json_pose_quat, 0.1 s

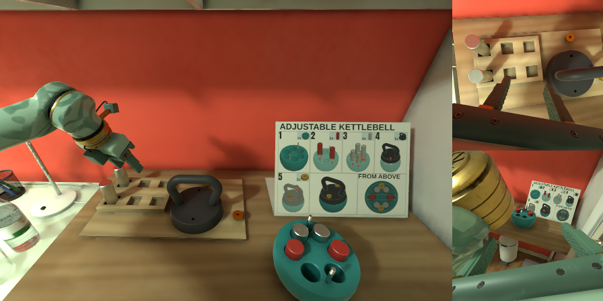R 107 -346 282, 80 57 -19, 59 -72 35, 110. L 486 439 195, 41 1 -91, 4 -100 0, 56. Base. Head 22 31. Camera 190 34 501, 79 32 -52, 37 -93 0
{"right": {"position": [0.107, -0.346, 0.282], "rotation": [0.079, -0.679, -0.365, -0.632], "gripper": 0.110}, "left": {"position": [0.486, 0.439, 0.195], "rotation": [0.003, -0.977, -0.018, -0.211], "gripper": 0.056}, "base": [0.000, 0.000, 0.000], "head": [0.381, 0.544]}

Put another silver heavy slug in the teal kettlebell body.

{"left": {"position": [0.481, 0.493, 0.185], "rotation": [0.013, -0.976, -0.056, -0.210]}}
